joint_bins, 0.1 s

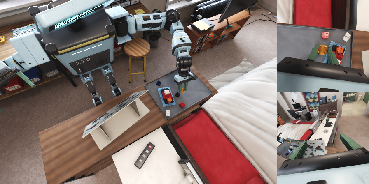R joints 57 79 20 141 -91 72 33, 387 -299 489, 86 39 -34, 42 -91 2, 110. L joints 120 77 -112 100 -99 49 18, 535 471 119, 45 -7 -89, -15 -99 0, 30. Torso joints 444. Base. Camera 775 -24 896, -42 24 -87, 48 88 1

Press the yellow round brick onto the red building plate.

127 127 128 128 128 128 128 255 130 128 125 140 122 129 135 1 128 128 128 128
